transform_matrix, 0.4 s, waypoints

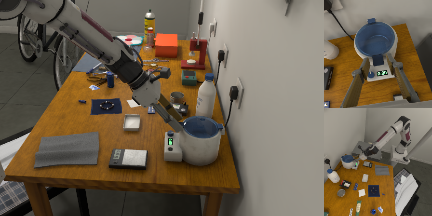R 619 401 127, 65 0 -76, 1 -100 0, 45. Camera 579 -344 669, -1 83 -55, 100 4 4
matrix: 0.761 0.006 0.649 0.619 0.005 -1.000 0.003 0.401 0.649 0.001 -0.761 0.127; gripper: 0.045

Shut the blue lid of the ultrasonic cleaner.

matrix: 0.766 0.006 0.643 0.601 0.006 -1.000 0.002 0.402 0.643 0.003 -0.766 0.149
